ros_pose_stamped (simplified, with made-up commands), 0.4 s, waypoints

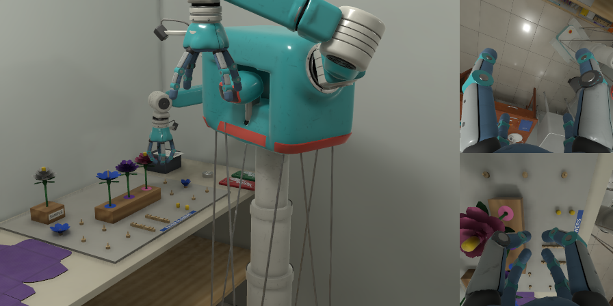R 89 -514 980, 0 -2 -100, 34 94 -2, 26, tips 0 -19 123, 19 0 123, 0 20 123, -20 0 123. L 424 313 1394, 0 0 -100, 0 -100 0, 126, tips 0 73 123, 73 0 123, 0 -73 123, -73 0 123. Base. Camera 1009 1225 1590, -55 -78 -29, -82 57 0
right_pose: {position: {x: 0.0886, y: -0.5144, z: 0.9805}, orientation: {x: 0.171, y: 0.985, z: -0.008, w: 0.002}}
right_gripper: {position: 0.0256}
right_thumb: {thumb_x: 0.0000, thumb_y: -0.0193, thumb_z: 0.1233}
right_index: {index_x: 0.0194, index_y: 0.0000, index_z: 0.1229}
right_middle: {middle_x: 0.0000, middle_y: 0.0197, middle_z: 0.1232}
right_ring: {ring_x: -0.0197, ring_y: 0.0000, ring_z: 0.1229}
left_pose: {position: {x: 0.4240, y: 0.3129, z: 1.3939}, orientation: {x: 1.000, y: 0.000, z: -0.001, w: 0.000}}
left_gripper: {position: 0.1261}
left_thumb: {thumb_x: 0.0000, thumb_y: 0.0727, thumb_z: 0.1231}
left_index: {index_x: 0.0728, index_y: 0.0000, index_z: 0.1231}
left_middle: {middle_x: 0.0000, middle_y: -0.0728, middle_z: 0.1231}
left_ring: {ring_x: -0.0728, ring_y: 0.0000, ring_z: 0.1231}
base: {forward: 0.0000, left: 0.0000, turn_left: 0.000}

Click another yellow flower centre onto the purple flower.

right_pose: {position: {x: 0.0584, y: -0.4577, z: 0.8627}, orientation: {x: 0.171, y: 0.985, z: -0.008, w: 0.002}}
right_gripper: {position: 0.0255}
right_thumb: {thumb_x: 0.0000, thumb_y: -0.0194, thumb_z: 0.1233}
right_index: {index_x: 0.0198, index_y: 0.0000, index_z: 0.1237}
right_middle: {middle_x: 0.0000, middle_y: 0.0197, middle_z: 0.1236}
right_ring: {ring_x: -0.0193, ring_y: 0.0000, ring_z: 0.1237}
left_pose: {position: {x: 0.4239, y: 0.3132, z: 1.3936}, orientation: {x: 1.000, y: 0.000, z: -0.002, w: 0.000}}
base: {forward: 0.0001, left: 0.0000, turn_left: 0.000}
